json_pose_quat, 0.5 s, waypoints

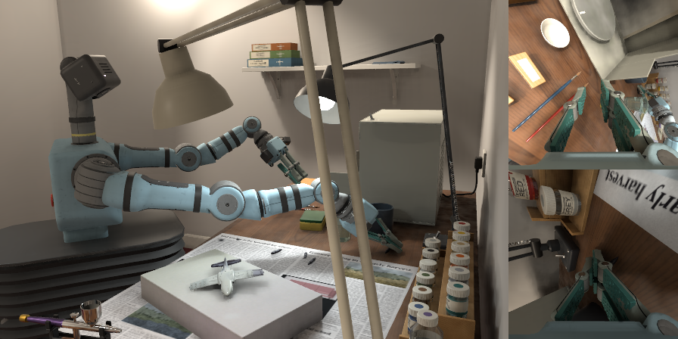R 727 -389 19, 74 -26 -62, -59 21 -78, 0. L 663 43 104, 47 -56 -69, 9 -75 66, 25. Camera 23 -1297 462, 34 92 -22, 94 -35 -3
{"right": {"position": [0.727, -0.389, 0.019], "rotation": [0.252, -0.522, 0.734, -0.354], "gripper": 0.000}, "left": {"position": [0.663, 0.043, 0.104], "rotation": [0.334, 0.910, 0.124, 0.210], "gripper": 0.025}}

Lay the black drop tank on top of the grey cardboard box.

{"right": {"position": [0.619, -0.351, 0.019], "rotation": [0.090, -0.574, 0.804, -0.127]}}
